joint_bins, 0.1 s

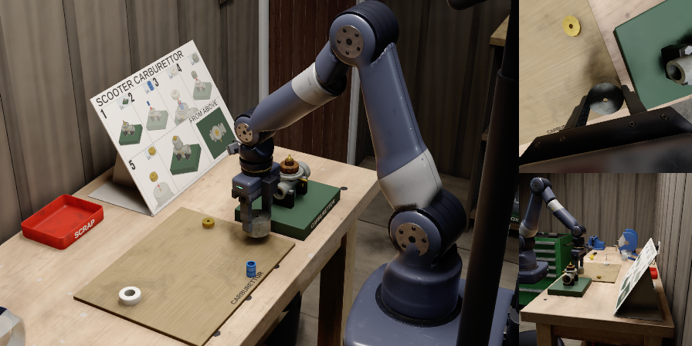R joints 14 30 101 0 49 0, 435 -96 64, -1 0 -100, -25 -97 0, 58. Torso joints 526. Base. Camera -122 1259 1017, 33 -80 -50, -93 -38 0

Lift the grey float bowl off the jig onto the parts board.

128 131 129 128 124 128 124 128 128 128 128
